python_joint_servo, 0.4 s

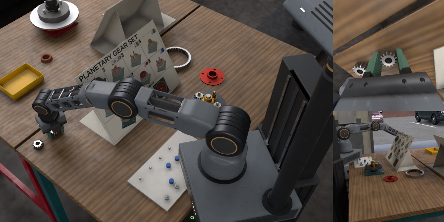R joints 30 78 41 -6 56 39, 609 -341 17, 5 -13 -99, -92 -40 1, 38. Torso joints 586. Base. Camera 379 639 1189, -14 -64 -76, -98 20 0
arm.servo_j([0.531, 1.358, 0.708, -0.103, 0.971, 0.680])
arm.gripper.move(0.038)
torso.move(0.586)
base.move(0.000, 0.000, 0.000)

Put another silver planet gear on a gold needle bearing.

arm.servo_j([0.527, 1.313, 0.767, -0.105, 0.958, 0.686])
arm.gripper.move(0.029)
